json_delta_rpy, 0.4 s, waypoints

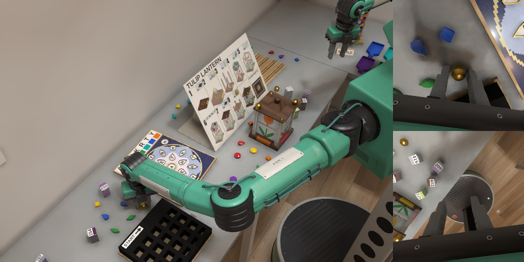R 402 -146 261, -1 -1 -100, -38 -92 1, 40. L 398 753 20, -2 0 -100, -35 -94 0, 30. Base. Camera -318 1025 1176, 56 -39 -73, -58 -82 -1

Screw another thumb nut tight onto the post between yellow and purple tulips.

{"right": {"position": {"x": -0.3, "y": -0.1, "z": 0.1}}, "left": {"position": {"x": 0.6, "y": 0.1, "z": -2.0}, "rotation": {"roll": 0.0, "pitch": -0.1, "yaw": 0.0}}}
